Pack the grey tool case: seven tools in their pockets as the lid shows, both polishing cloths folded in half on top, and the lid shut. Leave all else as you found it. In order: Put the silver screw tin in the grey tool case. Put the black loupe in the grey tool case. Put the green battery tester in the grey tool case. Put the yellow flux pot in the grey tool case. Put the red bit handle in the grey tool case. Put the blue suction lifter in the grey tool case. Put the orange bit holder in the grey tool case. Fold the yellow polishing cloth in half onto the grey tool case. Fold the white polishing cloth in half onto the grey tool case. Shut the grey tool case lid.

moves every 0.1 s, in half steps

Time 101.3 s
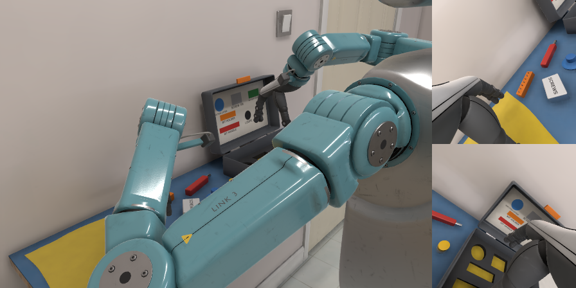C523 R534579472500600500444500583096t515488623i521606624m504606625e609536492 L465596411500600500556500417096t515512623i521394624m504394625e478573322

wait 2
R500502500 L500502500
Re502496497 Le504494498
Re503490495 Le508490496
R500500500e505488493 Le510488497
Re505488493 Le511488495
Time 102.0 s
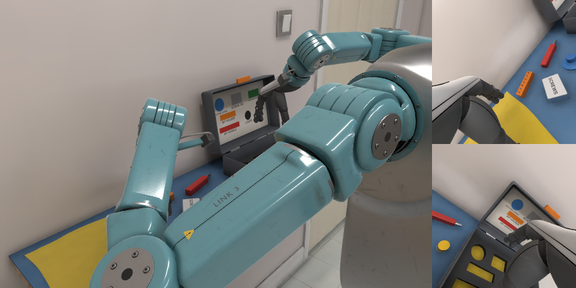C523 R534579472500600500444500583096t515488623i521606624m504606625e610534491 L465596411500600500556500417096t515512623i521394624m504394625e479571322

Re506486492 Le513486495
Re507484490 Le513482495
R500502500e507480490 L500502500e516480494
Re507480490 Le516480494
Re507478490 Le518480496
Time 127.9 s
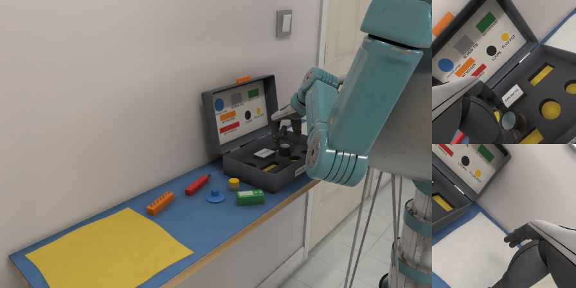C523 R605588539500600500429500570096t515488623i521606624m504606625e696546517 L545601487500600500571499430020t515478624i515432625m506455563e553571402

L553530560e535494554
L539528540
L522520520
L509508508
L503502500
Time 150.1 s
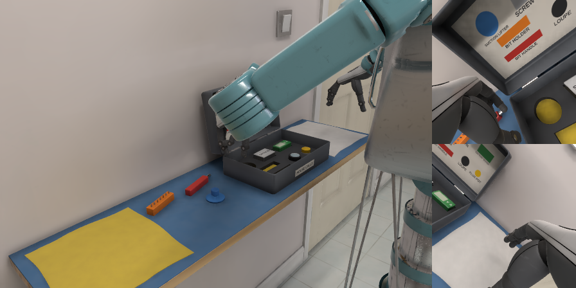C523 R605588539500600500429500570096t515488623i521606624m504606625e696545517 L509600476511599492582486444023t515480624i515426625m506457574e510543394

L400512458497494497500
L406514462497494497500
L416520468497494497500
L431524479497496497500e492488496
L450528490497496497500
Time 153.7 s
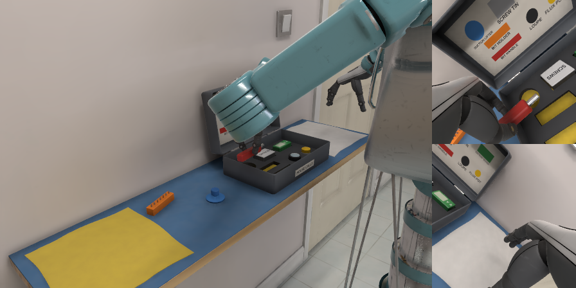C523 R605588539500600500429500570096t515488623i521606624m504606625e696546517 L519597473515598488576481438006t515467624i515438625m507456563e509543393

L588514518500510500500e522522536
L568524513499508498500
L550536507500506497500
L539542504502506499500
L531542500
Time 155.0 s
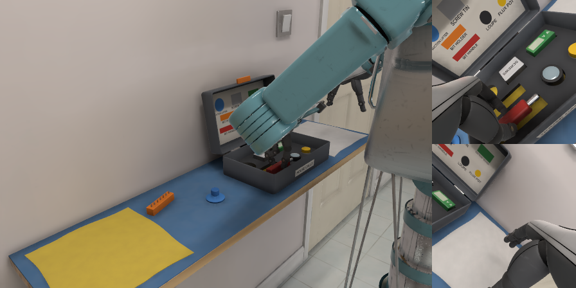C523 R605588539500600500429500570096t515488623i521606624m504606625e696545517 L540610476514598487570481431006t515467624i515438625m507455562e518552399

L502508499500504500500
L503512497500504500500
L502510499
L500508500
hold
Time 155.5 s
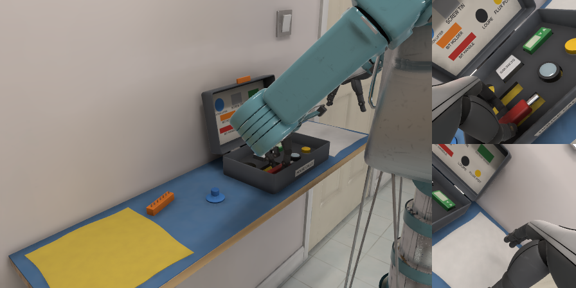C523 R605588539500600500429500570096t515488623i521606624m504606625e696545517 L540612475514598487569481430006t515467624i515438625m507455562e518552399

L500502500
hold
hold
Lt501492498i502509498
Lt500498500i500502500
Lt500501500i500499500
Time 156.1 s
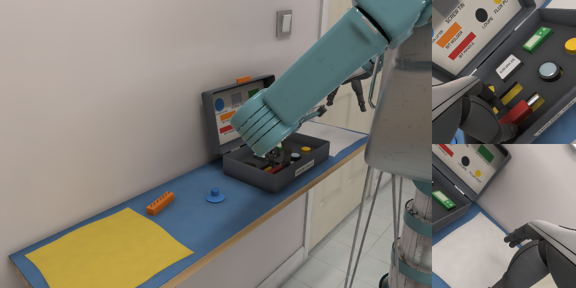C523 R605588539500600500429500570096t515488623i521606624m504606625e696545517 L540612475514598487569481430007t515469624i516437625m507455562e518552398

Lt500501500i500498500
Lt500501500i500498500
Lt500502500i500497500
Lt500505500i499494500m500501503
Lt500506500i499492500m500501506
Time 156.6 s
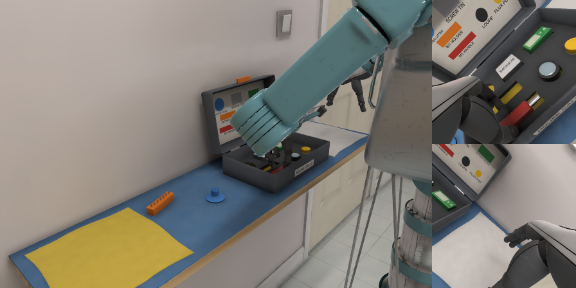C523 R605588539500600500429500570096t515488623i521606624m504606625e696545517 L540612476514598487569481430012t515472624i515434625m507456564e518552398

Li499492501m500500507
Lt500505500i499492501m500500506
L502496499t500505500i500493501m500500505
L500482497m500501504
L492464496500498500500t500505501m500500502
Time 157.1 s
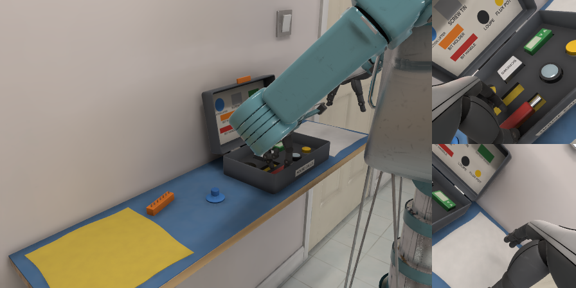C523 R605588539500600500429500570096t515488623i521606624m504606625e696545517 L540611475514598487569481430020t515476624i515426625m507457572e518552398

L474452493503494503500t500502501i500503500m500500502e478478492
L454452486504492505500t500499500i500505500e471472480
L432462471504490505500e467468457
L417472457504490505500e467466439
L410482448505490506500t500499500e471464428
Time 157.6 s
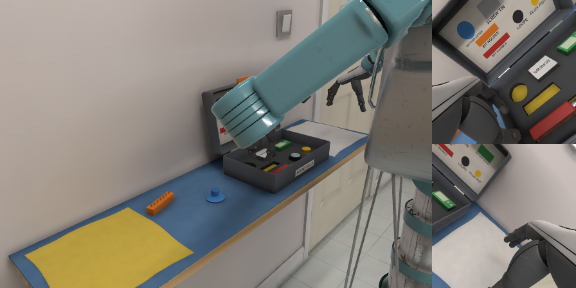C523 R605588539500600500429500570096t515488623i521606624m504606625e696545517 L524600468511599491575486435018t515477624i515430626m507457574e511545390

L410492445505490506500
L408498446506486508500
L410504448506482511500
L415510451507480512500
L426520458506482511500
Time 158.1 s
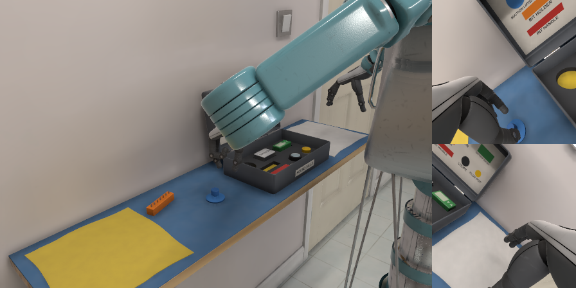C523 R605588539500600500429500570096t515488623i521606624m504606625e696545517 L501601455503600498584496446018t515476624i515430626m507457574e508538373

L447526471505486509500
L469526484502490506500
L488514495
hold
hold
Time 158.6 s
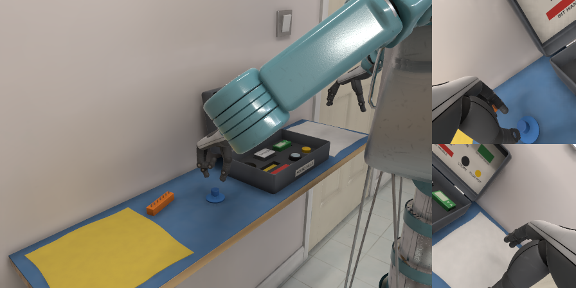C523 R605588539500600500429500570096t515488623i521606624m504606625e696545517 L495605452500600500587500451018t515476624i515430626m507457574e509538369

L500524500e501504504
L498546501e505512509
L497552503
L500544503
L500528500
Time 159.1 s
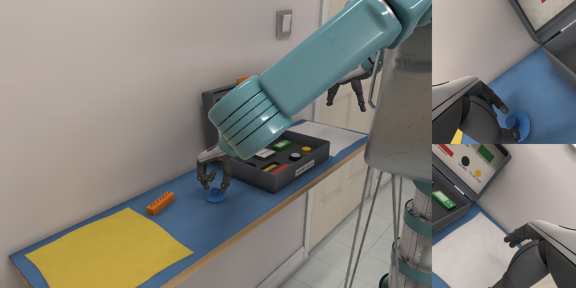C523 R605588539500600500429500570096t515488623i521606624m504606625e696545517 L495615453500600499587500451018t515476624i515430626m507457574e510541372

hold
hold
hold
Lt500495500i500506500
Lt500489500i501512500
Lt500488500i501512500
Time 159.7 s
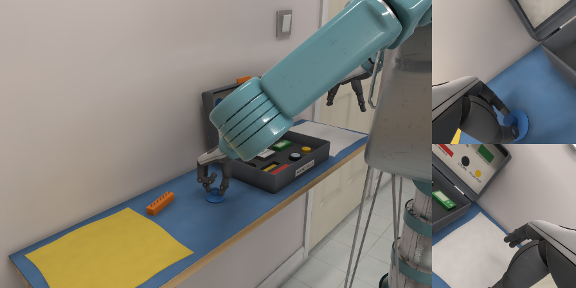C523 R605588539500600500429500570096t515488623i521606624m504606625e696545517 L495615453500600500587500451009t515470625i516437626m507457574e510542372

Lt500496499i500505499
Lt501492497i501509496m500500497
Lt501486495i502514494
L501490507t502485495m500500497
L504470517t501484495i502514495m500500497
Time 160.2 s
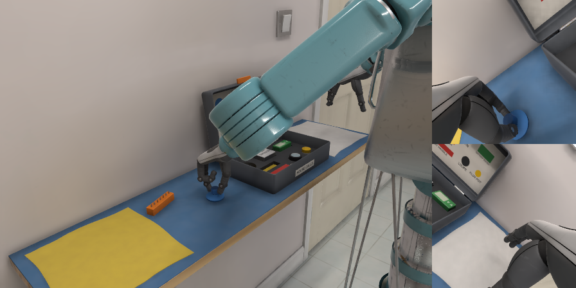C523 R605588539500600500429500570096t515488623i521606624m504606625e696545517 L495614454500600500587500451006t515469624i516439625m507457571e510541372

L510448534m500500497
L521432550m500500497
L535430564m500500497
L549440574501500502500e498508569
L559458581m500500497e504514583
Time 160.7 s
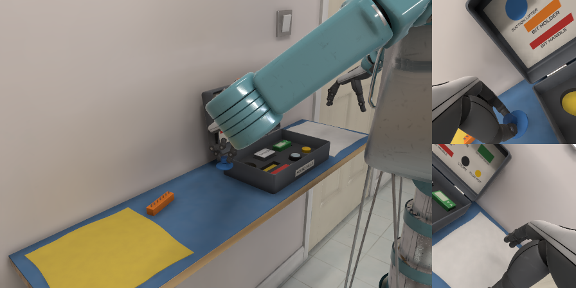C523 R605588539500600500429500570096t515488623i521606624m504606625e696545517 L503598469499600500587501451005t515468624i516439625m507456567e509542382

L563468585
L560486578m500500497
L551508564
L540530548
L527544532m500499499
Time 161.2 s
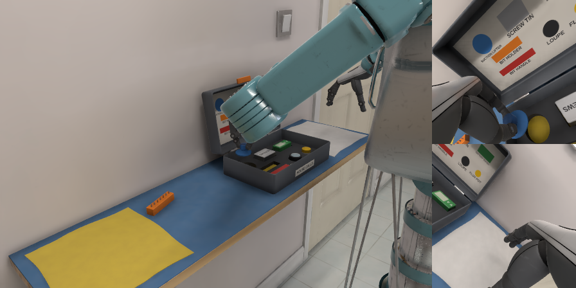C523 R605588539500600500429500570096t515488623i521606624m504606625e696546517 L516599486499600500587501451005t515468624i516439625m507456564e515547402

L517548520
L509546511e513510510
L505534506
hold
hold
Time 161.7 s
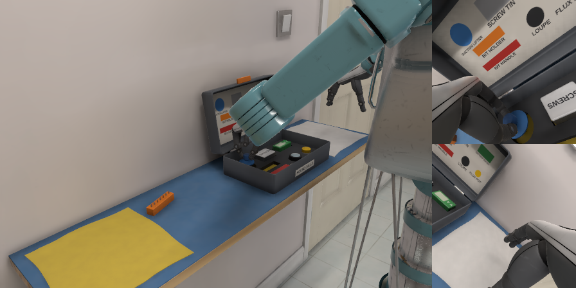C523 R605588539500600500429500570096t515488623i521606624m504606625e696545517 L518608488499600500587501451005t515468624i516439625m507455563e518550406

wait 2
L502502499
L503508500
L504510499
L503512500
L500512500
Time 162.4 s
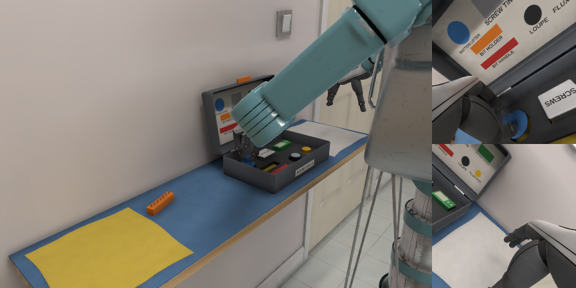C523 R605588539500600500429500570096t515488623i521606624m504606625e696545517 L519609488499600500587501451005t515468624i516439625m507455563e519551405

L500512500
L500512500
L500512500
L500512500
L500510500
